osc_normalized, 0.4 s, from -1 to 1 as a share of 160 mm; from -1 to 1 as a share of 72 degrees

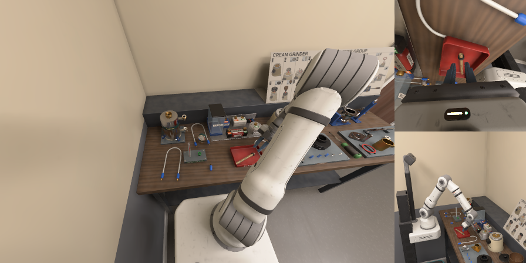R 370 -237 64, -17 46 -87, -92 -39 -2, 21. Camera 2 139 657, 66 -8 -75, -12 -99 0

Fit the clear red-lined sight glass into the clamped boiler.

[0.021, 0.346, 0.268, -0.163, -0.115, 0.069, 0.55]
